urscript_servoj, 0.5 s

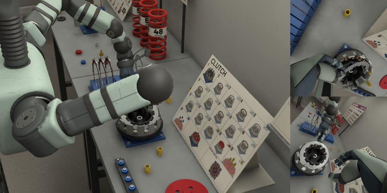R joints 120 20 54 114 18 9 -46, 453 51 193, -2 19 -98, 63 77 13, 30, tips 13 18 104, 20 60 105, 5 61 105, -8 34 56. L joints 116 57 37 99 34 -36 44, 446 231 114, -5 -95 -32, 1 -32 95, 0, tips 13 -33 104, 21 -45 106, 6 -46 105, -9 -36 47. Torso joints 699. Base. Camera 52 -1069 1054, 26 78 -57, 95 -32 -1
servoj([2.0892, 0.3572, 0.9424, 1.9970, 0.3198, 0.1552, -0.8110]) # right
rq_move(162) # right
set_thumb([0.013, 0.018, 0.104]) # right
set_index([0.020, 0.060, 0.105]) # right
set_middle([0.005, 0.061, 0.105]) # right
set_ring([-0.008, 0.034, 0.056]) # right
servoj([2.0164, 1.0025, 0.6405, 1.7273, 0.6010, -0.6335, 0.7749]) # left
rq_move(254) # left
set_thumb([0.013, -0.033, 0.104]) # left
set_index([0.021, -0.045, 0.106]) # left
set_middle([0.006, -0.046, 0.105]) # left
set_ring([-0.009, -0.036, 0.047]) # left
set_torso([0.699])
set_base([0.000, 0.000, 0.0000])

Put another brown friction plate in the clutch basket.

set_ring([-0.008, 0.035, 0.055]) # right
servoj([2.0791, 1.0210, 0.5817, 1.6698, 0.6525, -0.7019, 0.6841]) # left
rq_move(213) # left
set_thumb([0.013, -0.026, 0.104]) # left
set_index([0.020, -0.052, 0.105]) # left
set_middle([0.006, -0.052, 0.105]) # left
set_ring([-0.008, -0.034, 0.054]) # left
set_base([0.000, 0.000, -0.0002])
